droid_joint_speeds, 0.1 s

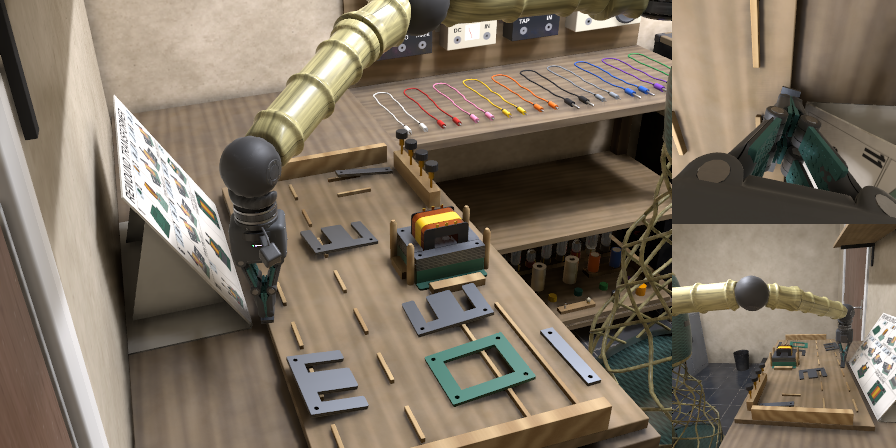R joints 95 17 62 50 111 73 -33, 1000 -151 42, 0 0 -100, 88 -47 0, 0. Torso joints 621. Camera 1353 738 728, -41 -76 -51, -86 50 -5

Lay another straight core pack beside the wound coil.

[0.05, 0.02, 0.01, 0.03, 0.01, 0.03, 0.01, 1.00, 0.002]
